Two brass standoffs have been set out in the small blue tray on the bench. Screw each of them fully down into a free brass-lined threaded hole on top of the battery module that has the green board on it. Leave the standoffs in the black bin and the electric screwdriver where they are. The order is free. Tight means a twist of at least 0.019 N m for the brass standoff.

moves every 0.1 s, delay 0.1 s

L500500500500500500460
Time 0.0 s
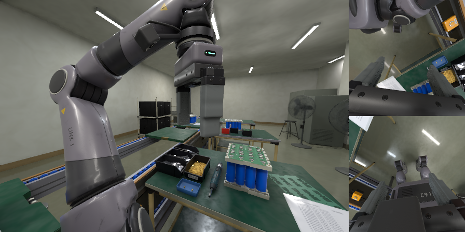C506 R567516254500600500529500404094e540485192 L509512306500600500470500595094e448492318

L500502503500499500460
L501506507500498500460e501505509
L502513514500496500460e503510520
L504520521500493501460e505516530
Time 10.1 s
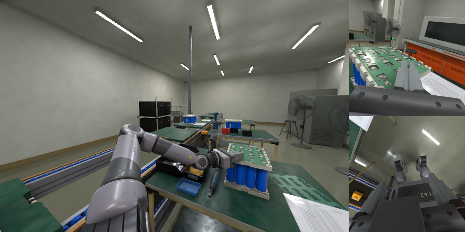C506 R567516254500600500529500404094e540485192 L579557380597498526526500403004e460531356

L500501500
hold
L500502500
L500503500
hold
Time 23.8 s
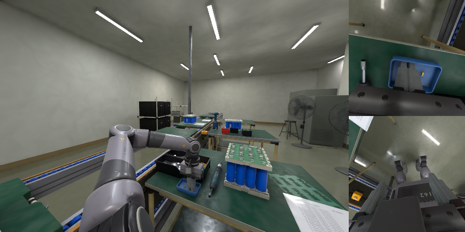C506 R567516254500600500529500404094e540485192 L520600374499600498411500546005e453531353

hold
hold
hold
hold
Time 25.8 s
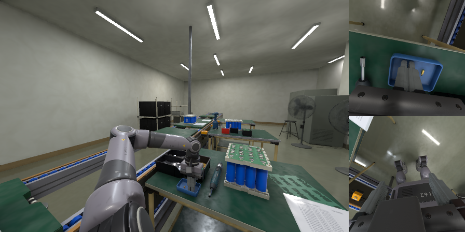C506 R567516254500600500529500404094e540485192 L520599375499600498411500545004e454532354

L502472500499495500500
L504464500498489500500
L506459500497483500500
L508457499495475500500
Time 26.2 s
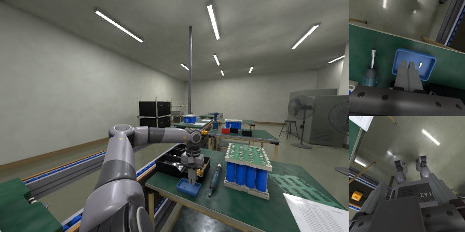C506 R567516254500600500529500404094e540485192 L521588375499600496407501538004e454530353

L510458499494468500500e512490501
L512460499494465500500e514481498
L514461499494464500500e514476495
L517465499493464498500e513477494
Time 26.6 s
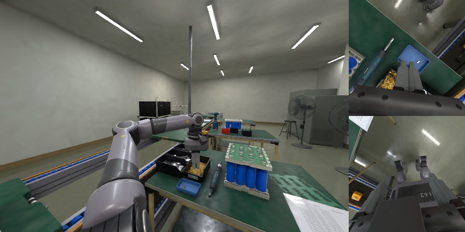C506 R567516254500600500529500404094e540485192 L524572375501599490400502501004e459526354

L519471500493465497500
L521477500493466495500
L522482500493467494500
L522485501492468493500
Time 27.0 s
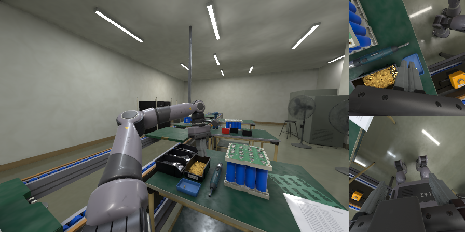C506 R567516254500600500529500404094e540485192 L533556375514597482417502445004e464518351

L523487502493469492500
L522488502494470490500
L521490502495472488500
L520493502496475486500
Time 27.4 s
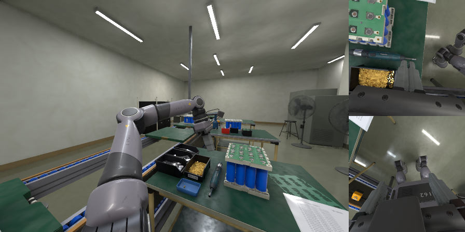C506 R567516254500600500529500404094e540485192 L542551375531594482446502416004e463516350

L519494503497477486500
L518494503497478485500
L517494504498478485500e484501495
L517494504498479484500e485497493
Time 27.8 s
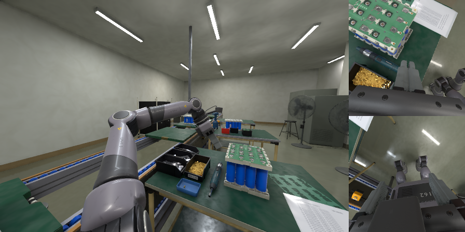C506 R567516254500600500529500404094e540485192 L551547376556582495485504401004e457519350

L517494504499480484500e487496492
L517495503499484483500e489498494
L518496503501488481500
L518497503503492480500
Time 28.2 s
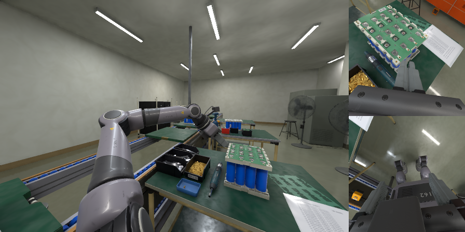C506 R567516254500600500529500404094e540485192 L559546378574567512514502401004e451517347

L518497502504495479500
L517497502504497479500
L517497502505498478500
L519500501505499478500e518479495
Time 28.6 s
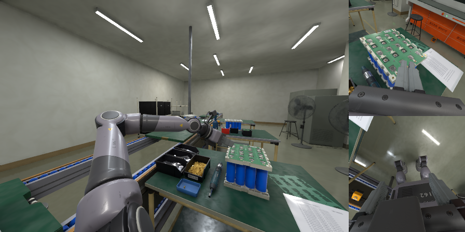C506 R567516254500600500529500404094e540485192 L565545379587544521523500403004e449518346

L520503499505500479500e528478498
L520506500505499481500e529492507
L518508502504499483500e525508514
L514509502503499488500e517515515
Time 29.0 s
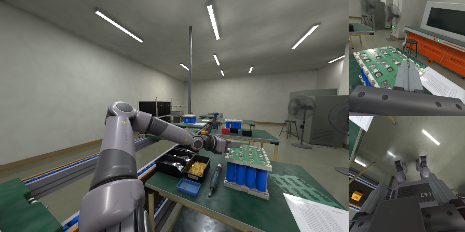C506 R567516254500600500530500404094e540485192 L575546379596511525525500403004e459511346

L509507501502499493500e510515512
L505503501501500496500e505510507
hold
L500500500500500500500
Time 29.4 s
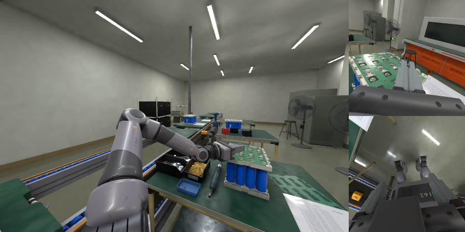C506 R567516254500600500529500404094e540485192 L579549380597498526526500403004e464517351

hold
hold
L500505500
L499511500
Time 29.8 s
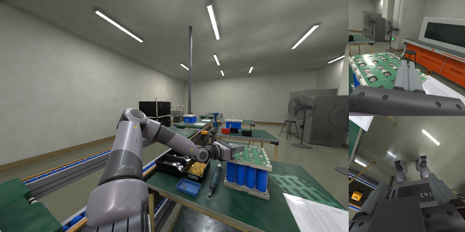C506 R567516254500600500529500404094e540485192 L579549380597498526526500403004e464517351

L499517500
L499519500
L500514501
L500509501
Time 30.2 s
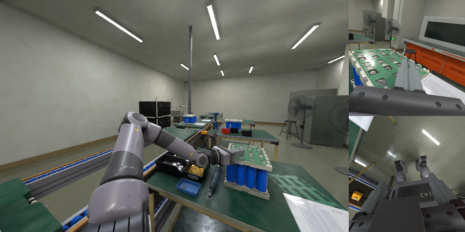C506 R567516254500600500529500404094e540485192 L579555380597498526526500403004e465520353

L500504500
hold
hold
L500501499
hold
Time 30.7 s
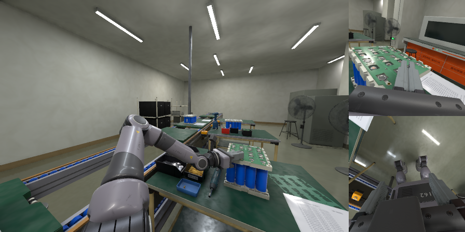C506 R567516254500600500529500404094e540485192 L579558380597498526526500403004e465522354

L501502500
L501503500
hold
L500501500
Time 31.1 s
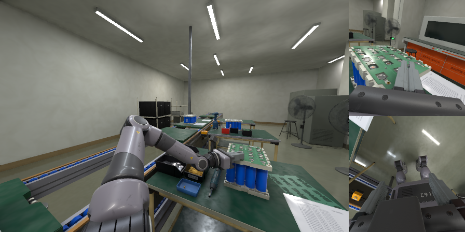C506 R567516254500600500529500404094e540485192 L579559380597498526526499403004e465523354

hold
hold
L500499500
L500498500
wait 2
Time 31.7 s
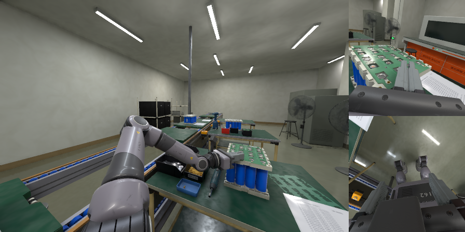C506 R567516254500600500529500404094e540485192 L579559380597498526526499403004e465523354

L500499500
L500500500
hold
hold
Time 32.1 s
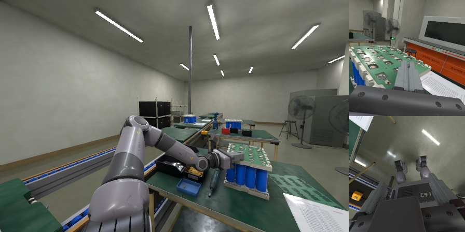C506 R567516254500600500529500404094e540485192 L579559380597498526526500403004e465523354

hold
L500501500500500500516
hold
hold
hold
